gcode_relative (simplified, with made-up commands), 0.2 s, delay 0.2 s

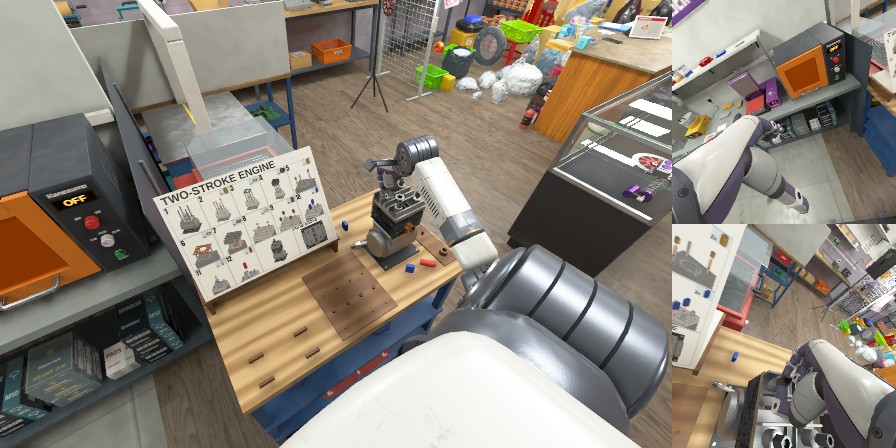R 487 -617 243, 0 0 -100, 86 -51 0, 5, tips 17 31 107, 19 59 108, 6 43 74, -10 40 66, -22 39 59. L 395 466 514, 0 -17 -98, -100 -1 0, 96, tips 15 12 123, 21 -106 124, 4 -106 125, -13 -107 122, -28 -104 102. Base. Head -44 47. Camera 107 -55 816, 49 -48 -73, -70 -72 0

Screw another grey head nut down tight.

T1 G91 G1 X-0.5 Y0.3 Z0.3 A-0.3 B0.2 C-10.5 S0.0
T1 M100 (thumb) 3.5 23.1 -15.3
T1 M100 (index) 5.0 -16.7 -17.2
T1 M100 (middle) 0.0 -0.5 -2.8
T1 M100 (ring) 0.0 0.0 -3.1
T1 M100 (little) 0.8 0.0 -2.3
